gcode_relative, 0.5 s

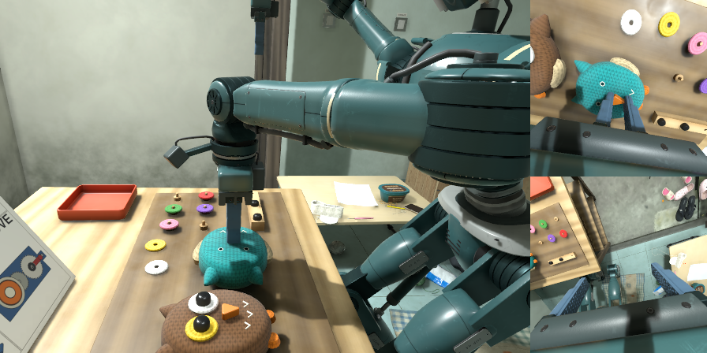R 442 -270 333, 0 0 -100, 0 -100 0, 110. L 476 208 72, 0 0 -100, 10 -99 0, 19. Base. Camera 451 696 364, -4 -93 -37, -100 2 5

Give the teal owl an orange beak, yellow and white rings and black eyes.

T2 G91 G1 X0.6 Y0.0 Z15.7 A0.0 B0.0 C0.0 S0.0
